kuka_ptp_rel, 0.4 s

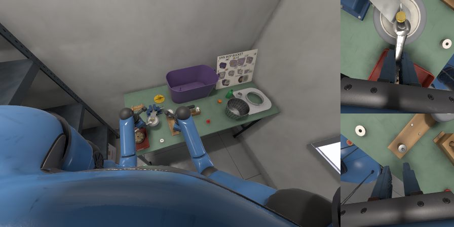R joints -36 9 109 0 -111 133, 420 34 154, 10 8 -99, 99 -13 9, 24. L joints 20 -8 119 15 -102 124, 408 274 108, 22 -19 -96, -65 -76 0, 14. Torso joints 672. Base. Camera 97 14 853, 51 11 -85, 21 -98 0

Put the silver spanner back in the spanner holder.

R: PTP_REL {A1 0.02, A2 0.08, A3 -0.15, A4 0.01, A5 0.03, A6 -0.01}
L: PTP_REL {A1 3.16, A2 3.52, A3 -1.98, A4 1.43, A5 -2.92, A6 -4.26}
L: GRIP(0.2)
